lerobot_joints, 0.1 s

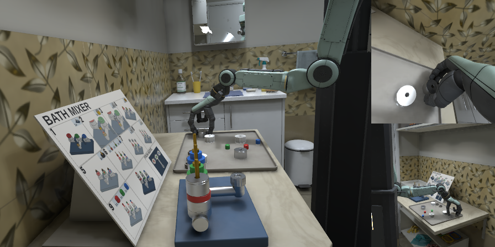R joints 80 4 91 2 -59 -3, 198 -522 32, 0 0 -100, 22 -98 0, 49, tips 20 22 149, 31 89 150, 8 90 150, -13 48 80. Torso joints 753. Base. Camera 1104 140 337, -75 -62 -23, -63 78 -7
{"j1.pos": 79.9, "j2.pos": 4.4, "j3.pos": 91.3, "j4.pos": 1.7, "j5.pos": -58.7, "j6.pos": -3.0, "grip.pos": 43, "thumb_x.pos": 19.6, "thumb_y.pos": 21.7, "thumb_z.pos": 148.9, "index_x.pos": 30.7, "index_y.pos": 89.2, "index_z.pos": 150.4, "middle_x.pos": 8.1, "middle_y.pos": 90.3, "middle_z.pos": 149.7, "ring_x.pos": -13.2, "ring_y.pos": 48.2, "ring_z.pos": 79.5, "t1.pos": 753.3, "forward.pos": 0.0, "left.pos": 0.0, "turn_left.pos": 0.0}

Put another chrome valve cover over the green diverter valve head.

{"j1.pos": 79.9, "j2.pos": 4.4, "j3.pos": 91.1, "j4.pos": 1.7, "j5.pos": -58.5, "j6.pos": -3.1, "grip.pos": 33, "thumb_x.pos": 19.6, "thumb_y.pos": 26.7, "thumb_z.pos": 148.9, "index_x.pos": 30.7, "index_y.pos": 82.2, "index_z.pos": 150.4, "middle_x.pos": 8.1, "middle_y.pos": 85.3, "middle_z.pos": 149.7, "ring_x.pos": -13.2, "ring_y.pos": 48.2, "ring_z.pos": 79.5, "t1.pos": 753.3, "forward.pos": -0.1, "left.pos": 0.0, "turn_left.pos": 0.0}
